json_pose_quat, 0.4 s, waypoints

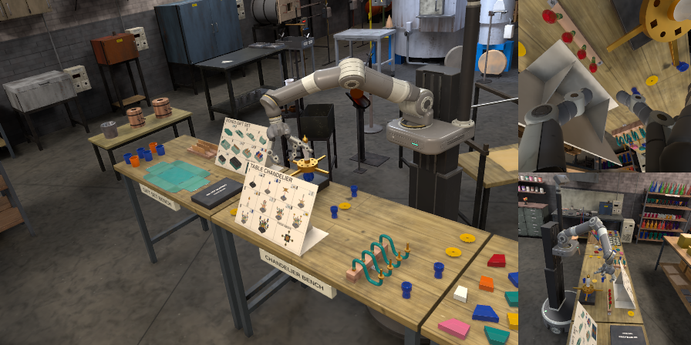R 592 -302 1111, 2 23 -97, -91 41 8, 38, tips 0 -32 175, 30 124 157, 0 29 178, -30 124 157. Base. Camera 1508 1206 1958, -40 -79 -46, -85 51 -14
{"arm": {"position": [0.592, -0.302, 1.111], "rotation": [0.072, -0.535, 0.837, 0.092], "gripper": 0.038, "thumb": [0.000, -0.032, 0.175], "index": [0.030, 0.124, 0.157], "middle": [0.000, 0.029, 0.178], "ring": [-0.030, 0.124, 0.157]}, "base": [0.000, 0.000, 0.000]}

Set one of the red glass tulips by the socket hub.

{"arm": {"position": [0.620, -0.293, 1.008], "rotation": [0.093, -0.570, 0.811, 0.097], "thumb": [0.000, -0.033, 0.176]}}
